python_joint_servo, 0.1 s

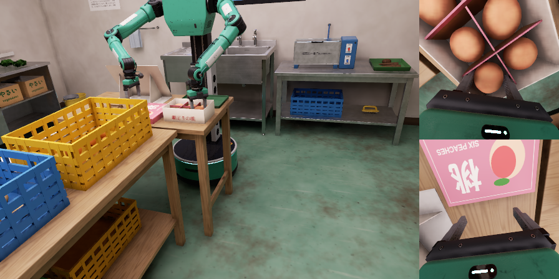R joints 62 30 -90 76 -111 72 139, 632 -182 911, 0 -1 -100, 100 1 0, 110. L joints 72 30 -113 63 90 -54 -99, 665 274 866, 0 0 -100, -71 70 0, 65. Torso joints 851. Base. Camera 2125 919 1435, -84 -34 -43, -35 94 -7
right.servo_j([1.088, 0.527, -1.565, 1.334, -1.945, 1.248, 2.432])
right.gripper.move(0.110)
left.servo_j([1.257, 0.523, -1.979, 1.093, 1.571, -0.945, -1.719])
left.gripper.move(0.065)
torso.move(0.851)
base.move(0.000, 0.000, 0.000)

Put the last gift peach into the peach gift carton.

left.servo_j([1.239, 0.513, -1.974, 1.070, 1.569, -0.935, -1.728])
left.gripper.move(0.061)
